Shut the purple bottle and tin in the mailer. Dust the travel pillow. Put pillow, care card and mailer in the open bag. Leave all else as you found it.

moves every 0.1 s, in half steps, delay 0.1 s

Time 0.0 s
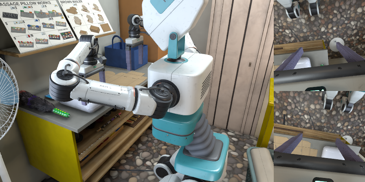C525 R494596547500600500453500412128e561540578 L446610470500600500453500412128e442561398

hold
R500494500 L500494500
R500482500e500482500 L500482500e500482500
R500464500e500464500 L500464500e500464500
R500454500e500456500 L500454500e500456500
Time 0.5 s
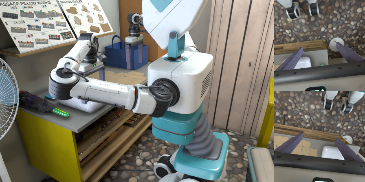C525 R494592547500600500453500412128e561539578 L446607470500600500453500412128e442560398

R500450500e499456498 L500450500e501454502
R500454500e499458498 L500454500e501456502
R500460500e500460500 L500460500e500460500
R500470500e501462502 L500470500e499464498
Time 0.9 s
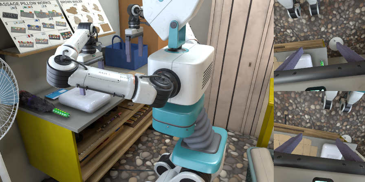C525 R494582547500600500453500412128e561529578 L446596470500600500453500412128e442550398

R500484500e499474503 L500484500e499476498
hold
hold
hold
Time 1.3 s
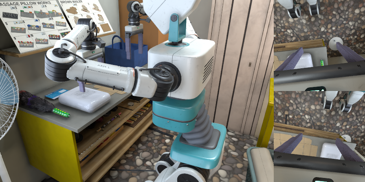C525 R494579547500600500453500412128e561524578 L446593470500600500453500412128e442545398

hold
hold
B500500497
B500500492
B500500485
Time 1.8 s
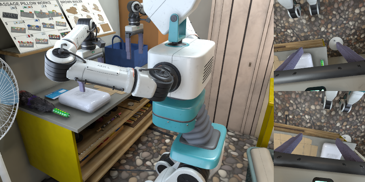C525 R495579547500600500452500412128e561524578 L446593471500600500452500412128e442545398

B500500477
L501500502 B500500470
B500500464
R503500501 B500500458
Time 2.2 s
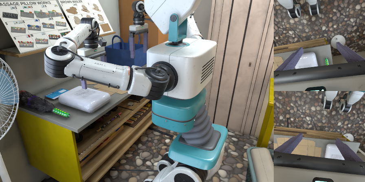C525 R502579552500600500445500416128e569524578 L448593480500600500446500416128e438545406

B500500451
B500500446
L501500502 B500500441
B500500436
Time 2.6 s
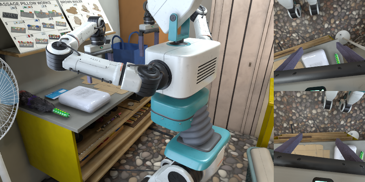C525 R518579559500600500433500426128e587524574 L453593496500600500433500425128e432545424

B500500432
B500500428
B500500425
B500500422
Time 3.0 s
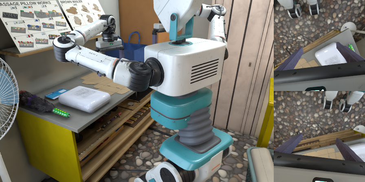C525 R541579565500600500419500442128e611524565 L464593517500600500419500441128e428545450

B500500420
B500500418
B500500418
R502500499 B500500418
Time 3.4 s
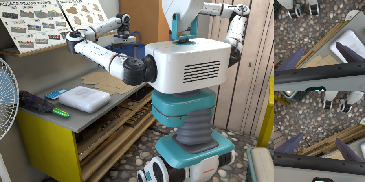C525 R568579565500600500407500463128e636524548 L482593538500600500407500463128e431545481

B500500418
B500500418
B500500420
B500500422
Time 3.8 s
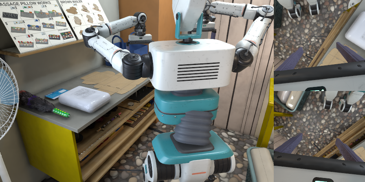C525 R595579558500600500401500488128e657524525 L505593554500600500401500488128e441545512

B500500425
B500500428
B500500432
B500500436
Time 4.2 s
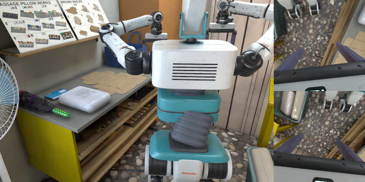C525 R617579546500600500401500511128e671524499 L528593562500600500401500511128e457545537

B500500441
R498500501 B500500447
B500500452
B500500458
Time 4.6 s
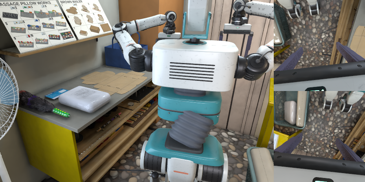C525 R632579534500600500404500528128e677524477 L548593565500600500404500528128e474545553

B500500464
B500500471
L498500501 B500500478
R499500503 B500500485
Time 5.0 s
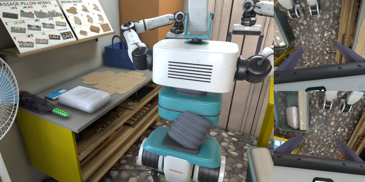C525 R640579526500600500407500538128e678524463 L559593566500600500407500538128e486545562

L497500499 B500500492
B502500497
B511500500
L501500502 B523500501
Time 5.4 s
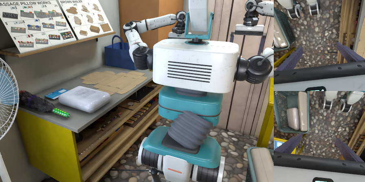C525 R642579524500600500408500540128e678524460 L561593566500600500408500540128e489545564

B536500500
B547500500
B555500500
B559500501
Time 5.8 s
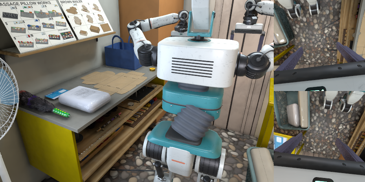C525 R648579540500600500408500540128e684524474 L568593582500600500408500540128e494545577

B562500501
B562500500
B559500500
B553500500
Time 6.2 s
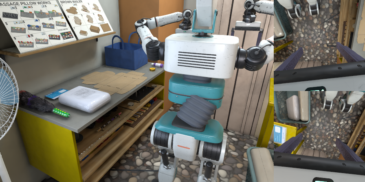C525 R659579566500600500408500540128e695524499 L579593607500600500408500540128e505545602

B545500500
B534500500
B522500501
B510500501
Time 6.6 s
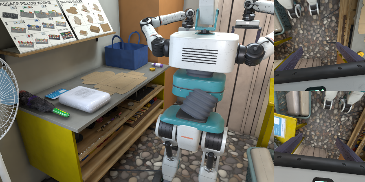C525 R667579583500600499408500540128e703524517 L586593624500600500408500540128e513545621

B503500503
B501500508
B503500516
B507500524
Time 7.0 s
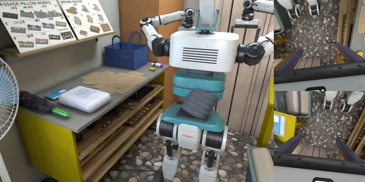C525 R666579586500600500408500538128e704524522 L585593625500600500407500538128e513545623

L498500501 B509500531
R499500503 B511500538
B513501544
R498500501 B514501550
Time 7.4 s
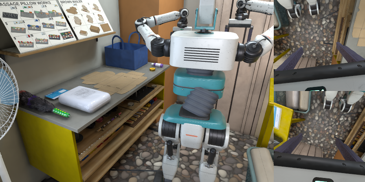C525 R660579598500600500404500528128e704524536 L575593629500600500404500528128e504545619

L498502501 B515501556
B516501561
B518501566
B519501570
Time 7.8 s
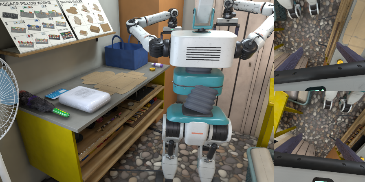C525 R646579617500600500401500511128e701524563 L557593633500600500401500511128e490545611

B520501574
B521501577
R498500501 B521502579
R498500501 L498500501 B522502581
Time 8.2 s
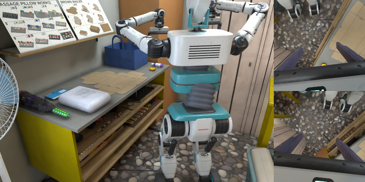C525 R623579638500600500401500488128e689524597 L533593633500600500401500488128e473545596

B522502582
B522502582
B522502582
B522501581
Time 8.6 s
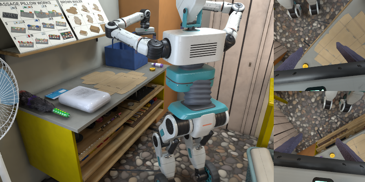C525 R593579654500600500407500463128e668524631 L507593626500600500407500463128e459545576

B522501580
B521501578
B520502575
B519502571
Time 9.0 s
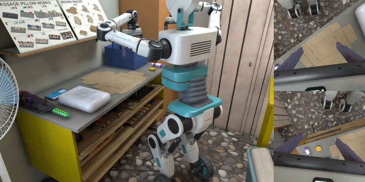C525 R562579662501600500419500442128e639524658 L485593614500600500419500442128e450545553

B518501567
B517501562
B515501557
B514500551
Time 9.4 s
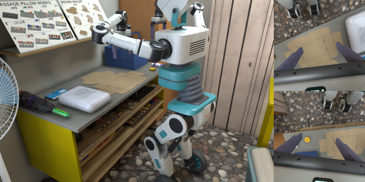C525 R535579663501600500432500427128e611524675 L470593600500600500432500427128e447545533

R502500499 B512500546
B511500539
L501500502 B509501532
B507500526
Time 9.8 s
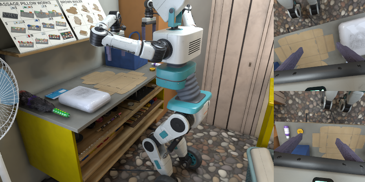C525 R518579660501600500442500418128e589524683 L461593590500600500443500418128e448545519

B505500519
R503500501 B503500511
L501500502
hold
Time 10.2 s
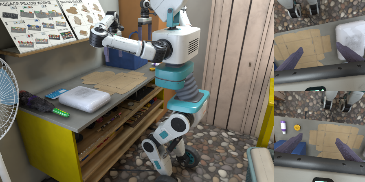C525 R511579659500600500447500415128e580524685 L458593585500600500447500415128e449545513

R501498502
hold
R500500500
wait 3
R501502497
R501504493496504500500
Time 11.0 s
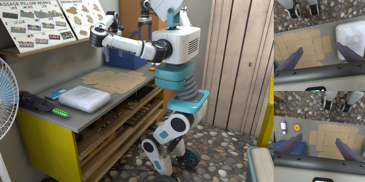C525 R512579659500600500447500415128e580524685 L458593586500600500447500415128e449545514

R499506485490508498500
R500508478486512498500
R500512469481516498500
R500514462478520498500
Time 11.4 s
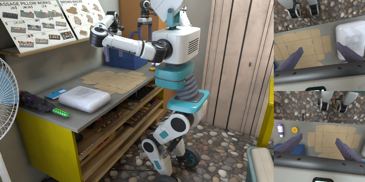C525 R511580656501600494442495419128e580525686 L458593586500600500447500415128e449545514

R501512454473524496500
R499508446469530492500
R499506442465534489500
R499502437460538487500
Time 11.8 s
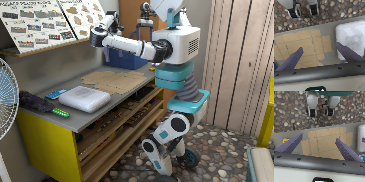C525 R511583646501597474427483433128e581528688 L458593586500600500447500415128e449545514

R499494433455542483500
R496486432453546475500
R492476432450550469500
R487466437445554463500e509540518
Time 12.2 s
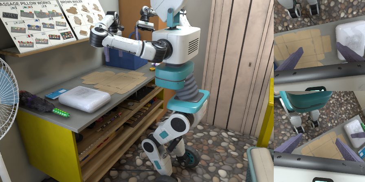C525 R511582631500583444408478467128e582534691 L458593586500600500447500415128e449545514

R482456444441556456500e512544519
R476448454439556448500e513544516
R468440465437554443500
R460436480433554436500
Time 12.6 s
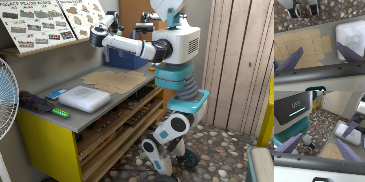C525 R507572618492553415401506513128e584543695 L458593586500600500447500415128e449545514

R452436498428554427500
R445438520425550420500
R438444541420546415500e527542509
R432454560415542411500e529546508
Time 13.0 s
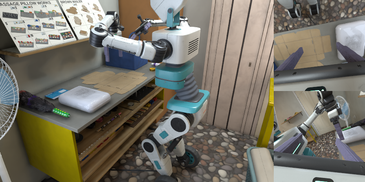C525 R496558618472512405432567529128e589550697 L458593586500600500447500415128e449545514

R429470580409538407500
R421492600404538406500
R409522606410542414500
R403546591435546430500
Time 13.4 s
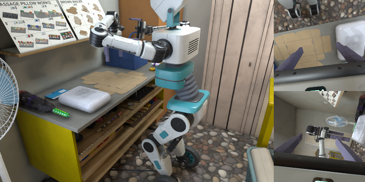C525 R480552635440481422497597478128e595559698 L458593586500600500447500415128e449545514

R409562572461544442500
R421574561475540448500
R437586557478540448500
R453598553480540448500
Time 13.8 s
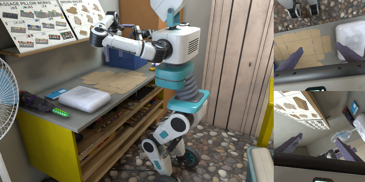C525 R461565653412492453525575439128e594561698 L458593586500600500447500415128e449545514

R472608546481536447500
R490614541480534445500
R506616537482534444500
R522614529482532444500
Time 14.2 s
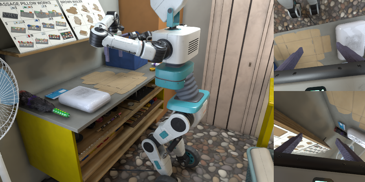C525 R454588664405524478532551420128e590565698 L458593586500600500447500415128e449545514

R533598521479532446500e479504499
R540574515473536449500e479504499
R545552508470538450500e477494499
R550536501469540453500e477490499
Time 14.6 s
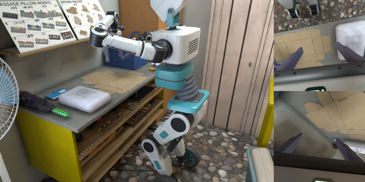C525 R461610668419558493525523406128e586566698 L458593586500600500447500415128e449545514

R556528496471540457500e478490498
R562524490475536457500e478490498
R566518488479534459500e481494498
R567512486481532460500e481496498
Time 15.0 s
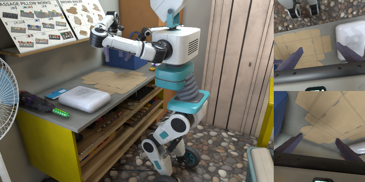C525 R473616667441581498498496400128e582564698 L458593586500600500447500415128e449545514

R569508485487528462500e480490497
R567502486491526464500e480492497
R565496486491524466500e483496498
R563494487493520470500e485492497
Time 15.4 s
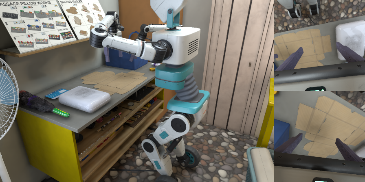C525 R488618664466594499473489404128e579562698 L458593586500600500447500415128e449545514

R558494490497516472500e487494498
R552490491499514476500e487496498
R546488494500514478500e487496498
R540490495499510480500e490498498
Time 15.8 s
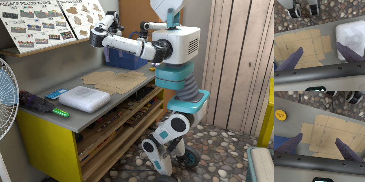C525 R501616661485599499458493409128e576561697 L458593586500600500447500415128e449545514

R532490497501508484500
R526492498501506488500
R519494497501504493500
R511496499502504495500
